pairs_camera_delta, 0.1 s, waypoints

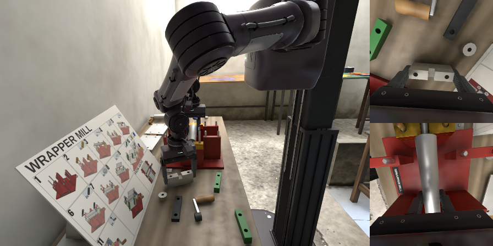R 35 40 885, 4 95 32, -100 1 9, 35. L -17 187 697, 4 94 34, -95 15 -28, 92. Base. Camera 440, -4 -94 -34

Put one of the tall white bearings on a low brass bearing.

R: position x=+0 y=+0 z=+0 rotation rx=+0.9 ry=+0.4 rz=+0.1 grip=+14 | L: position x=+0 y=-17 z=-4 rotation rx=-0.5 ry=+0.6 rz=+0.6 grip=-13 | base forward=+0 left=+1 turn_left=+0.0
